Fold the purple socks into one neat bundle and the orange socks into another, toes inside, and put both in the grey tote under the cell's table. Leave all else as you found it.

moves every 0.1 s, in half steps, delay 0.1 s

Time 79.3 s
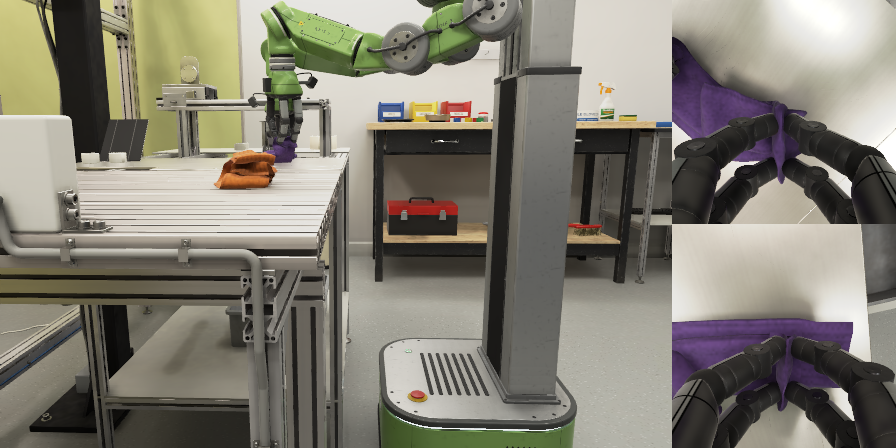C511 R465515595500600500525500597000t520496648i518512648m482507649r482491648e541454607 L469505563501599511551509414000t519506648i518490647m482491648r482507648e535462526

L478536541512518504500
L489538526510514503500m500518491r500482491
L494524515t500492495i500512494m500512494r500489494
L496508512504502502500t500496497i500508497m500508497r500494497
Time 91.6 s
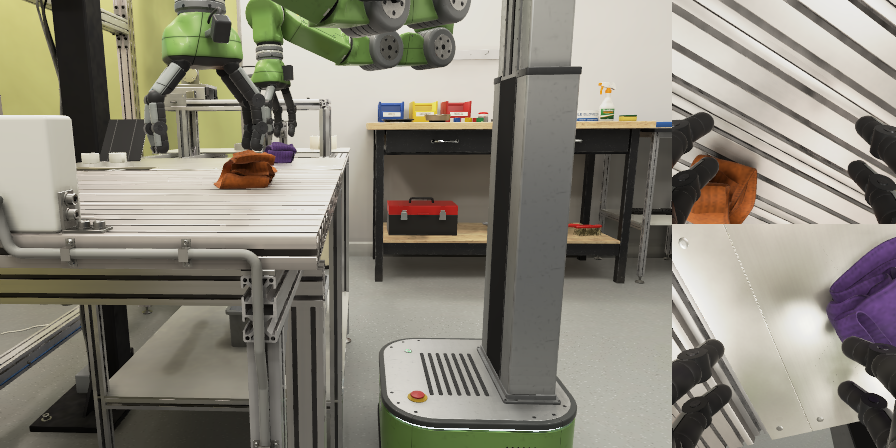C511 R465502540503600494550503587093t519445647i518554647m482554647r482446647e527454585 L459504414500600500411500454100t519558647i518442647m482442647r482558647e515452467

R479506480508580502500
R479508480508576502500
R483506484505562503500
R490502488505546503500
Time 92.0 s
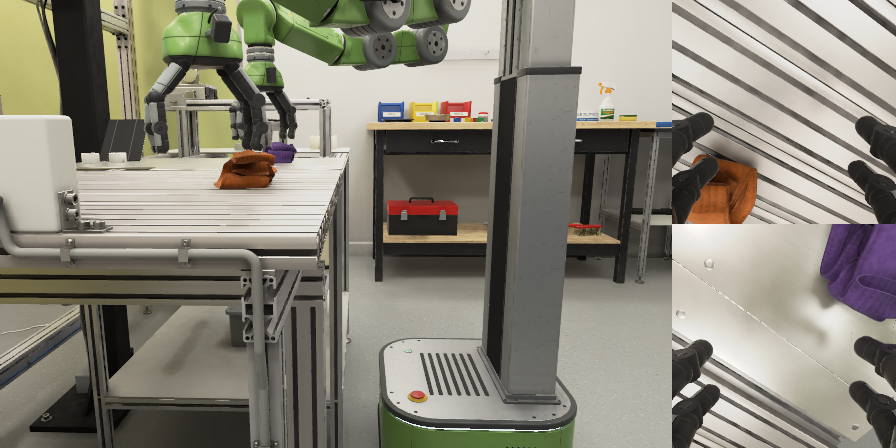C511 R460504536501600499587500550100t519442647i518558647m482558647r482442647e522454580 L459504414500600500411500454100t519558647i518442647m482442647r482558647e515452467

R496500495504526502500
hold
hold
hold
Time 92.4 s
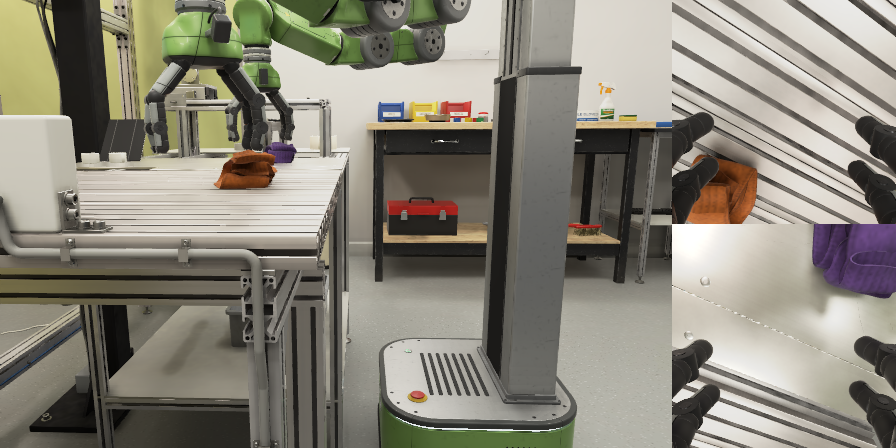C511 R459504535500600501592499540100t519442647i518558647m482558647r482442647e522454579 L459504414500600500411500454100t519558647i518442647m482442647r482558647e515452467

hold
hold
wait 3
R503482504497500501500 L504484502
R503468504 L504472502
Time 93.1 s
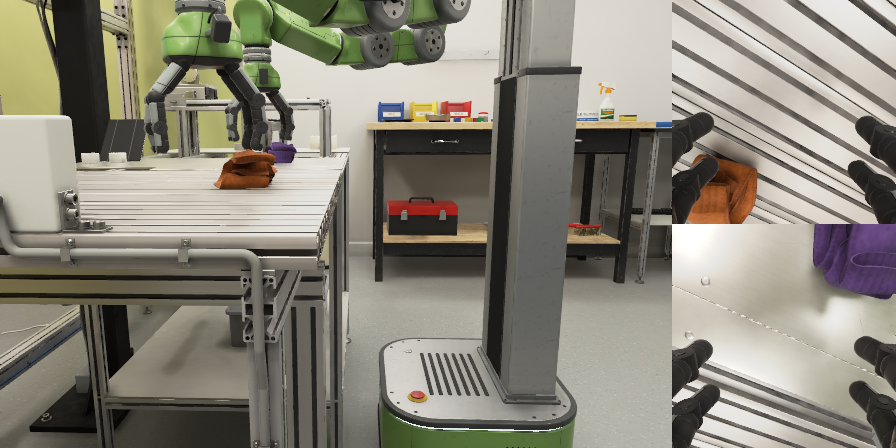C511 R459504535500600501592499540100t519442647i518558647m482558647r482442647e522454579 L459504414500600500411500454100t519558647i518442647m482442647r482558647e515452467

R501474503 L503474504
R504490502 L503488504500502500500
hold
hold
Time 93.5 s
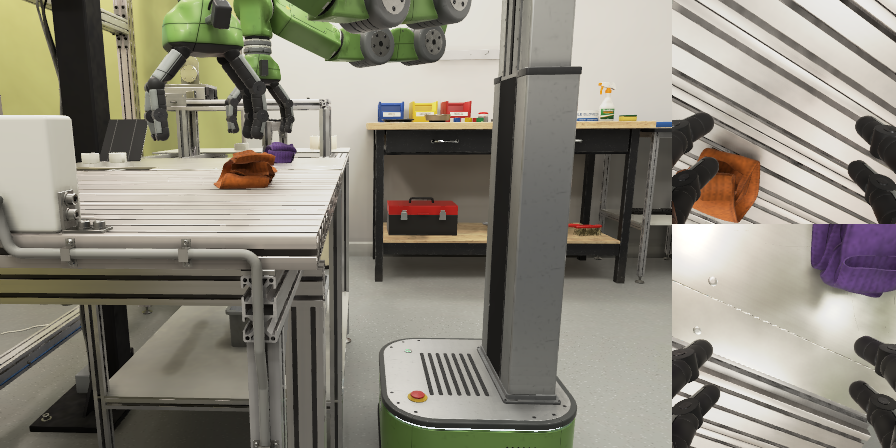C511 R459500536500600500592500540100t519442647i518558647m482558647r482442647e522452579 L459500414500600500411500455100t519558647i518442647m482442647r482558647e515450467

B500499500
B499491500
B496477500
B494461501
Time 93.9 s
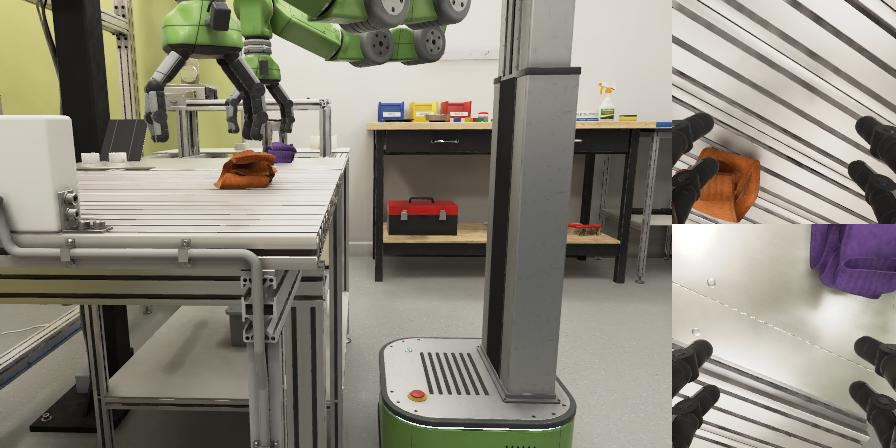C511 R459500537500600500592500540100t519442647i518558647m482558647r482442647e522452580 L460501415500600501411500455100t519558647i518442647m482442647r482558647e515450468

R504496514497500501500 B493450501
B492446501
B492449500
B494459500
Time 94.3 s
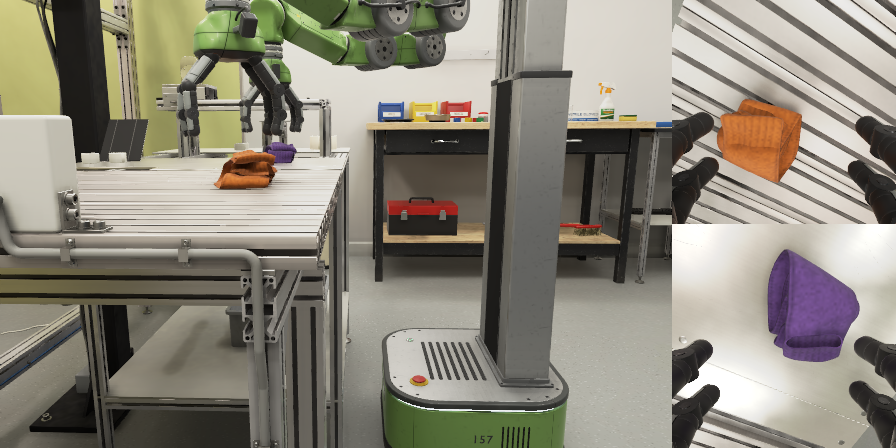C511 R464500559500600499592501540100t519442647i518558647m482558647r482442647e526453599 L464499437500600499411499455100t519558647i518442647m482442647r482558647e519450487

B496475500
hold
hold
hold
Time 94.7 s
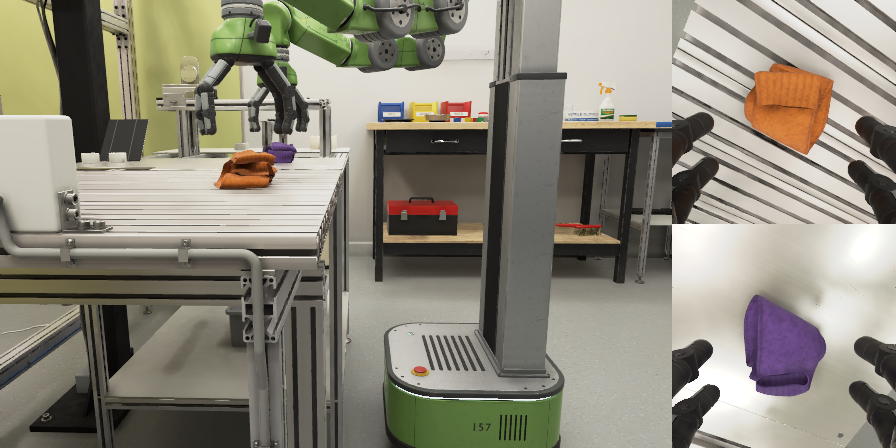C511 R466500567500600499592501540100t519442647i518558647m482558647r482442647e528452610 L466500446500600499411500455100t519558647i518442647m482442647r482558647e522450498

hold
hold
hold
hold
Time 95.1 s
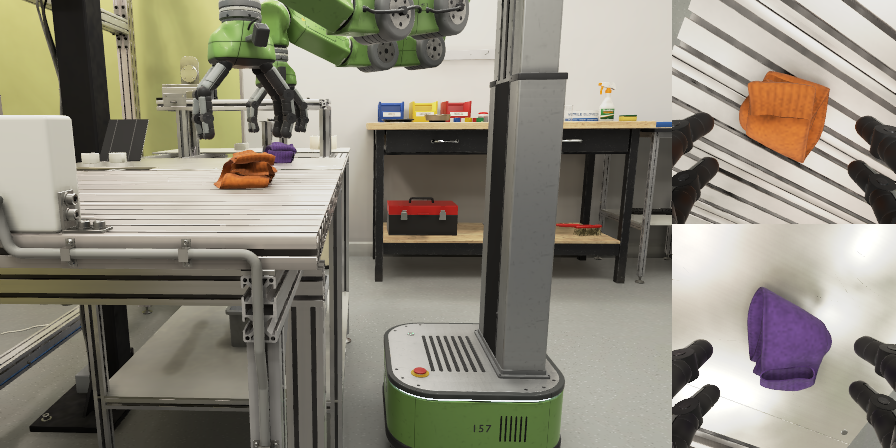C511 R465500566500600499592500540100t519442647i518558647m482558647r482442647e528452610 L466500445500600500411500455100t519558647i518442647m482442647r482558647e522450498

hold
hold
hold
R502512501500506500500 L502510501500508500500
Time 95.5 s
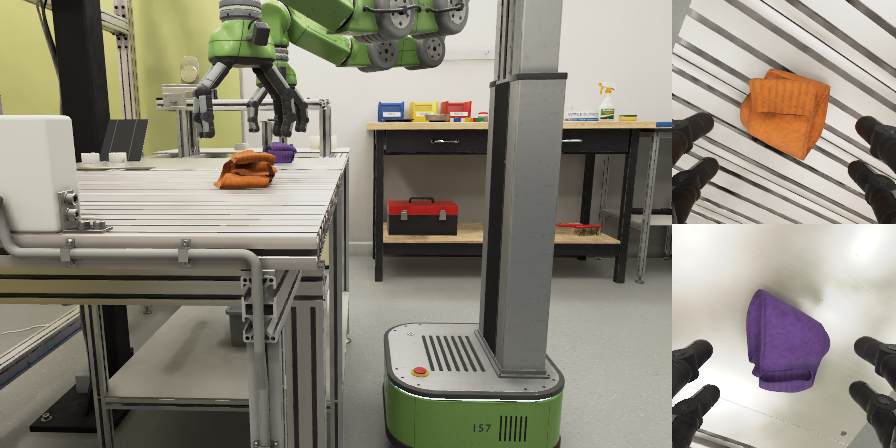C511 R465500566500600500592500540100t519442647i518558647m482558647r482442647e528452610 L466500444500600500411500455100t519558647i518442647m482442647r482558647e522450498

R503528504500512500500 L500524500500516500500
R502544501500518500500 L499544497500522500500
R501554498500518500500 L498554495499524502500
R501554498500514500500 L500554496499518502500
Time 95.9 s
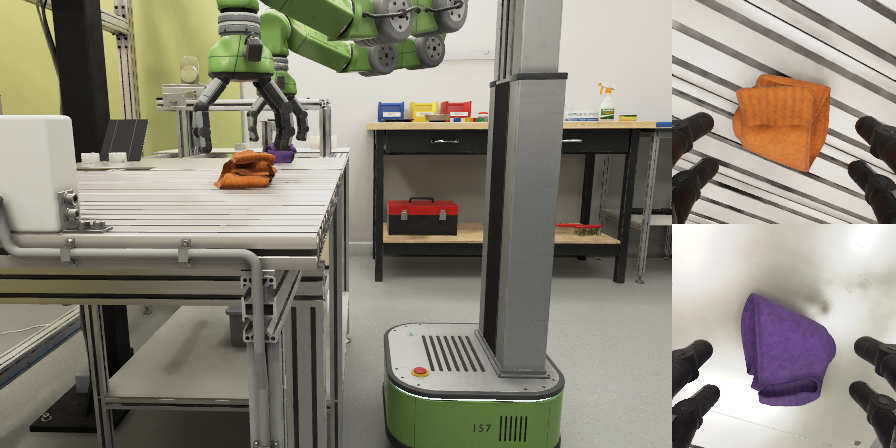C511 R465507566500600500595500532100t519442647i518558647m482558647r482442647e528455610 L466507444500600500406500465100t519558647i518442647m482442647r482558647e521452497

R504548502500508500500 L501546498497510501500
R504536502 L504534502
R504524502 L504524505
R502510501499500502500 L503510504500500500500
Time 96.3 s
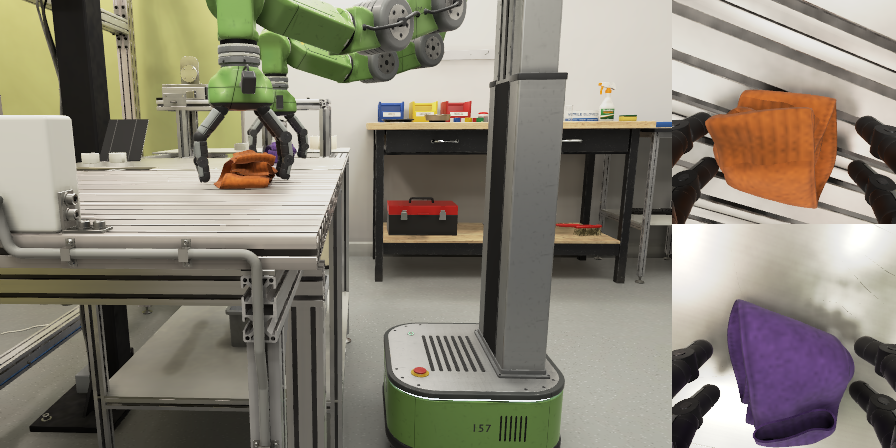C511 R465517565501600500596499527100t519442647i518558647m482558647r482442647e528460610 L465517443500600500404500472100t519558647i518442647m482442647r482558647e521455497

hold
hold
R503498504t500504500i500498500m500499500r500503500 Lt500497500i500503500m500502500r500498500
Rt500509500i500492500m500493500r500508500 Lt500491500i500508500m500508500r500492500
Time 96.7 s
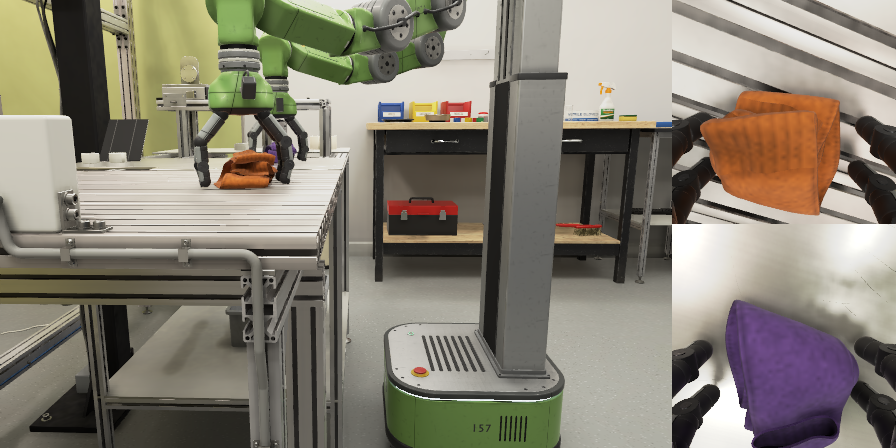C511 R465518565500600500596500527100t519442647i518558647m482558647r482442647e529460610 L465518443500600500404500472100t519558647i518442647m482442647r482558647e521455497

Rt500512500i500489500m500490500r500512500 Lt500488500i500512500m500512500r500488500
Ri500489500m500490500r500512500 Li500512500m500512500r500488500
Rt500505500i500488500m500489500r500512500 Lt500494500i500512500m500512500r500488500
Rt500503500i500488500m500489500r500512500 Lt500497500i500512500m500512500r500488500
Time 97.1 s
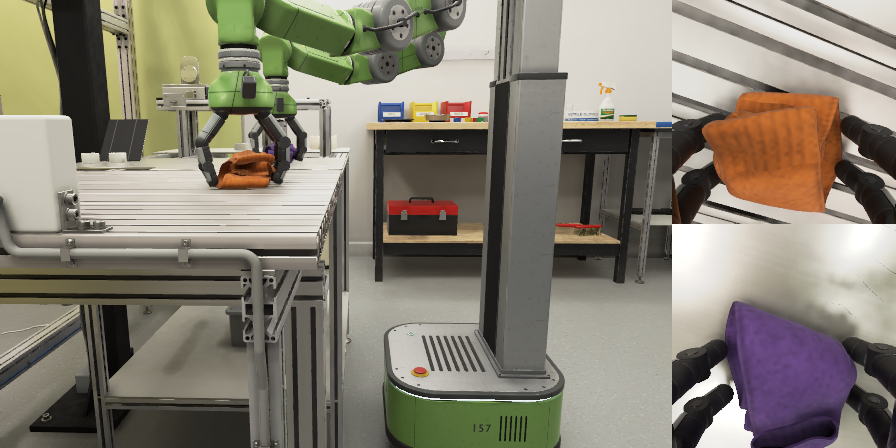C511 R465518565500600500596500527077t519454647i518547647m482548647r482454647e529460610 L465517443500600500404500472076t519546647i518454647m482454647r482546647e521455497

Rt500504500i500488500m500489500r500512500 Lt500496500i500512500m500512500r500488500
Rt500506500i500488500m500488500r500512500 Lt500494500i500512500m500512500r500488500
Rt500507500i500494500m500488500r500505500 Lt500491500i500505500m500505500r500495500
Rt500511500i500495500m500495500r500505500 Lt500488500i500505500m500505500r500495500
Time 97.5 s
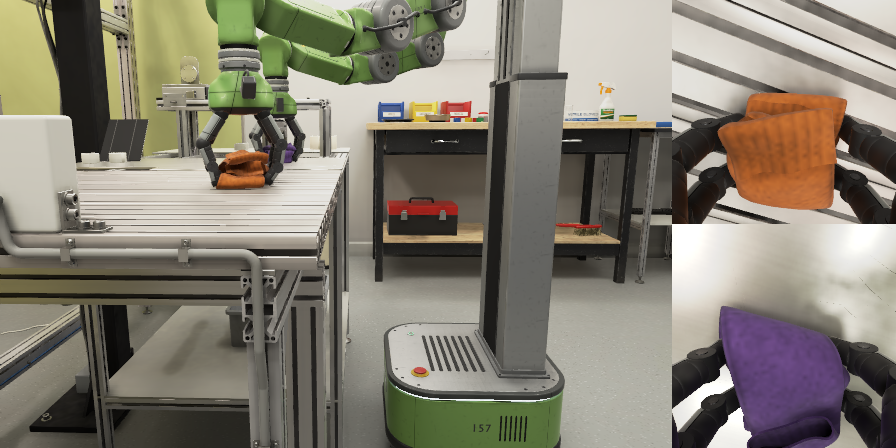C511 R465518565500600500596500527056t519460647i518532647m482533647r482468647e529460610 L465517443500600500404500472054t519539647i518469647m482468647r482532647e521455497

Rt500512500i500496500m500495500r500504500 Lt500492500i500501500m500501500r500499500
Rt500504499i500492499m500493498r500508499 Lt500497499i500509498m500509498r500491498
Rt500506498i500484497m500484496r500516497 Lt500494498i500516496m500516496r500484496
Rt500509497i500480495m500480495r500520495 Lt500491498i500519495m500519495r500481495
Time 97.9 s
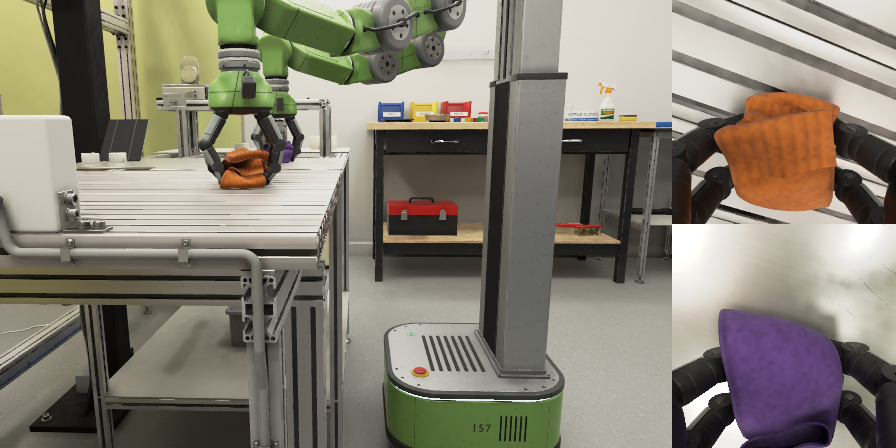C511 R465518565500600500596500527039t519469646i518524646m482524646r482476646e529460610 L465518443500600500404500472039t519531646i518476645m482475645r482525645e521455497

Ri500485496m500485496r500515496 Lt500491498i500515496m500515496r500485496
Rt500505500i500493499m500493500r500507499 Lt500494499i500508499m500509499r500491499
Ri500499501m500499501r500501501 Lt500497500i500502501m500503501r500497501
Rt500500501i500502502m500500501r500500501 Lt500500501i500498502m500500502r500500502
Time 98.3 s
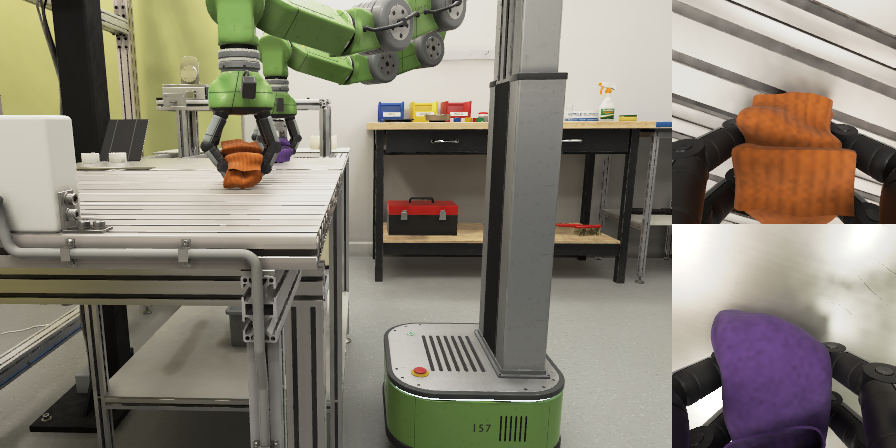C511 R465518565500600500596500527018t519477645i518512644m482513644r482487644e529460610 L465518443500600500404500472017t519522644i518489643m482487643r482513644e521455497

Rm500500501r500500501 Li500498502m500499501r500501501
Rm500501501r500500501 Lt500501501i500498502m500499501r500501501
Rt500499501i500501501r500499501 Lm500499501
Ri500501501 Li500499501m500499501r500501501
Ri500501501m500501501 Li500499501m500499501
hold
R502492501 L504492502t500501500
R502476501 L504474502r500501500
R504456505 L503454506
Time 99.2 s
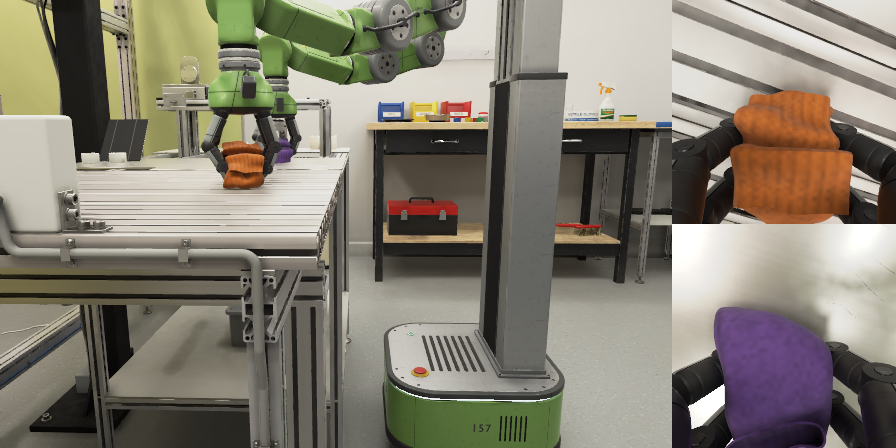C511 R465517565500600500596500527023t519476646i518515646m482516647r482485646e529460610 L465517443500600500404500472023t519524646i518485646m482484646r482515646e521455497

R516440513500502500500 L505438521
R531438528500506500500 L509436543500502500500i500499500
R555458550500510500500 L516458576500506500500
R573480568500512500500 L521482602502508501500
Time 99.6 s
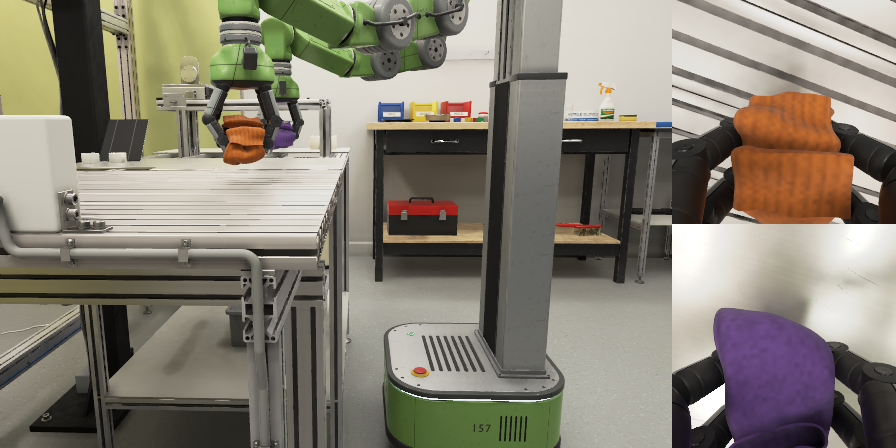C511 R468507568500600500597500525023t519476647i518515646m482516647r482485646e531458612 L466507447500600499404500472024t519525646i518485646m482484646r482516646e522455500

R582494575501514498500 L521496613503508499500
R583496574501516498500 L521496613501506498500
R583498574501516498500 L519498612501506498500
R583498574502514496500 L519500612503508499500
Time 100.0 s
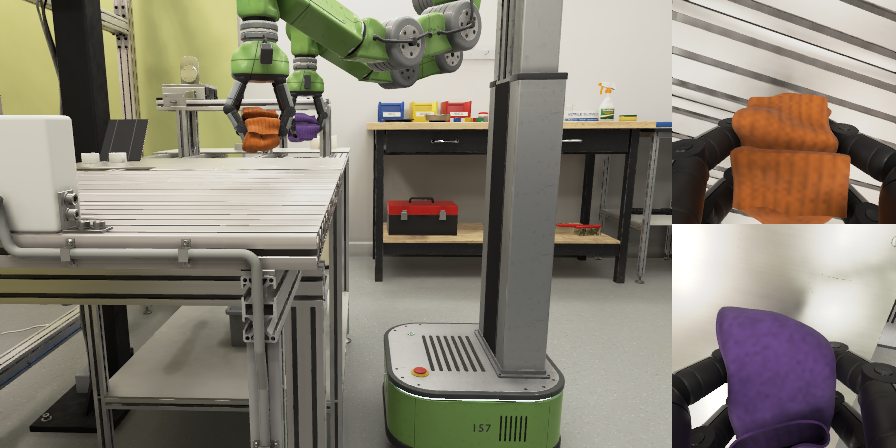C511 R486504584499600499599502514023t519476647i518515646m482516647r482485646e550464626 L470504471499600499403499478025t519525646i518484646m482484646r482517646e532463518

R582498575502514496500 L520500611504508497500
R582498575504514497500e545502531 L520500611504508497500e540498557
R582500575503514499500 L519498612501506498500
R583500574500514500500 L519498612501506498500
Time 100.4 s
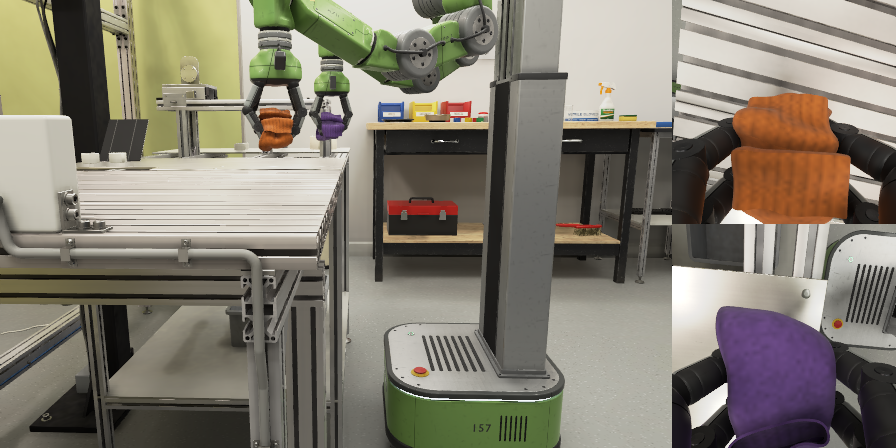C511 R500503597499600500600501505023t519476647i518515646m482516647r482485646e562466635 L474504491499600499402499483025t519525646i518484646m482484646r482517646e539464527

R585502575501512498500 L519500612503508499500
R578500571502510496500 L519498612503508499500
R563502556502508496500 L519500612503508499500
R545502540 L520500611503506499500
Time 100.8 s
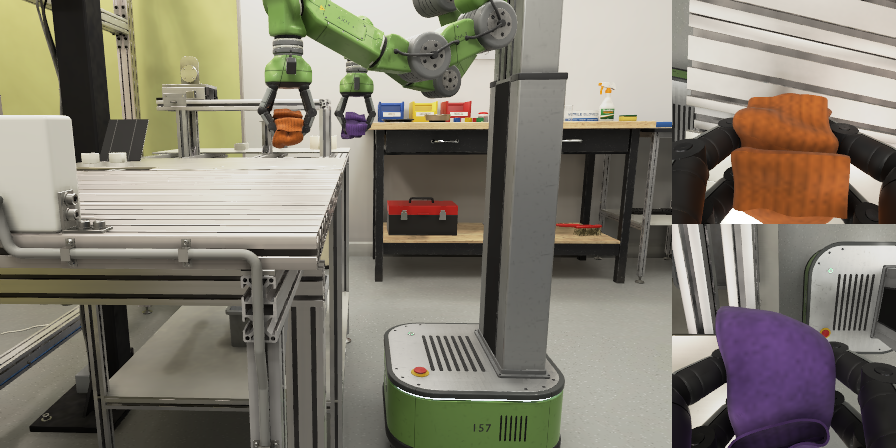C511 R518503613499600499600501496023t519476647i518515646m482516647r482485646e584468647 L478503516499600499401499488025t519525646i518484646m482484646r482517646e550464539

R523502521 L519500612503506499500
Re518470509 L519500612501508498500e532482524
R502500501 L520500611501508498500
L520500611503508499500e518496517
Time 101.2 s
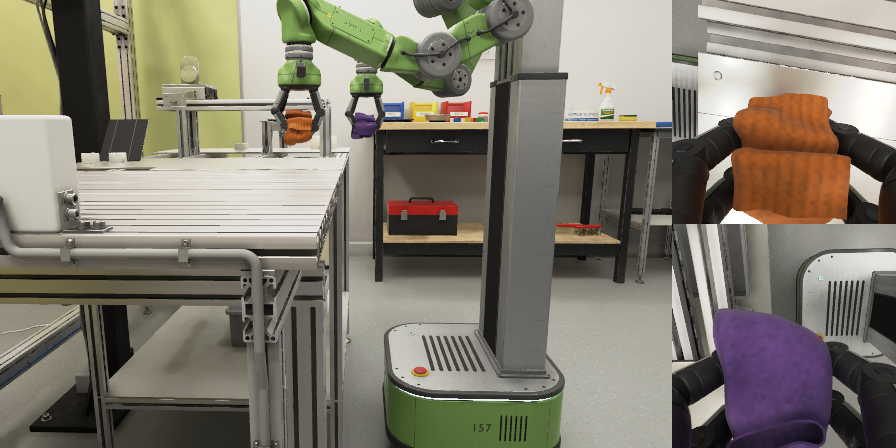C511 R522503617500600499600500495023t519476647i518515646m482516647r482485646e587467648 L482503539499600499400499494025t519525646i518484646m482484646r482517646e557462544

L522498612503506499500e512504516
L529498608503506499500
L544498600503508499500
L562500587503508499500e536506501
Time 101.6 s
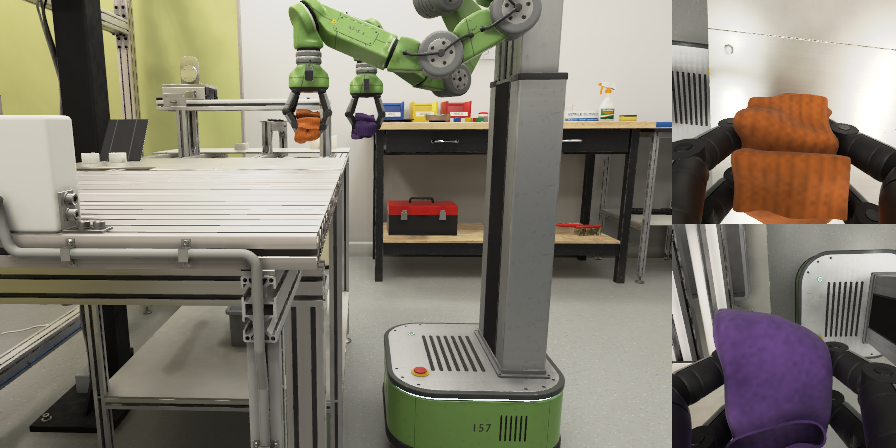C511 R522503617500600500600500495023t519476647i518515646m482516647r482485646e587467648 L487503561499600499400499498025t519525646i518484646m482484646r482517646e560462546

R503500499 L584500567503506499500e553508490
L600500546501506498500e569506478
Re509472505 L608500531501506498500e574508467
L605502520501506498500e568508461
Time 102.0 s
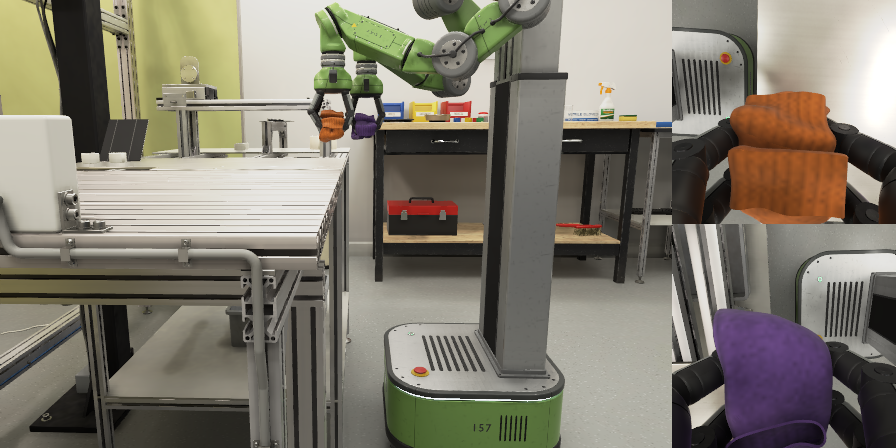C511 R522503617500600500600500495023t519476647i518515646m482516647r482485646e587468648 L501503573499600499400499503025t519525646i518484646m482484646r482517646e569463544

L586502514
L561504510
L531502505
hold
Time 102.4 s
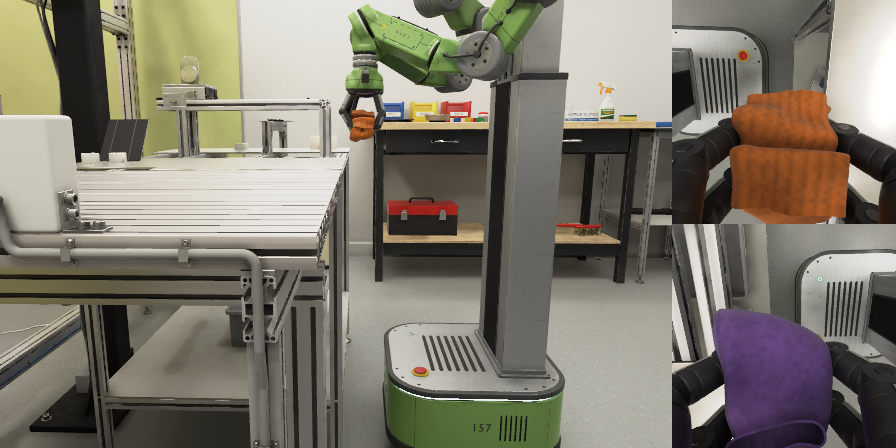C511 R522503617500600500600500495023t519476647i518515646m482516647r482485646e588464649 L519503577498600500400498505025t519525646i518484646m482484646r482517646e581464537

hold
L500500500501502498500
hold
hold
